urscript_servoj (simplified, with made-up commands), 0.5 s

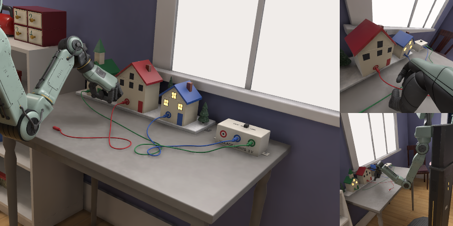R joints -33 17 116 -29 -104 70, 590 229 858, 20 30 -93, 72 -69 -7, 10, tips 22 36 128, 23 77 130, 8 52 89, -14 49 79. Torso joints 536. Base. Camera -141 -1081 1347, 59 73 -33, 79 -60 9
servoj([-0.5700, 0.2934, 2.0187, -0.5023, -1.8111, 1.2235])
rq_move(233)
set_thumb([0.022, 0.036, 0.128])
set_index([0.023, 0.077, 0.130])
set_middle([0.008, 0.052, 0.089])
set_ring([-0.014, 0.049, 0.079])
set_torso([0.536])
set_base([0.000, 0.000, 0.0000])

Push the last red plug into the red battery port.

servoj([-0.4622, 0.1088, 2.2478, -0.2233, -1.7013, 0.8872])
set_middle([0.008, 0.053, 0.089])
set_ring([-0.014, 0.049, 0.080])
set_base([0.000, 0.000, -0.0001])
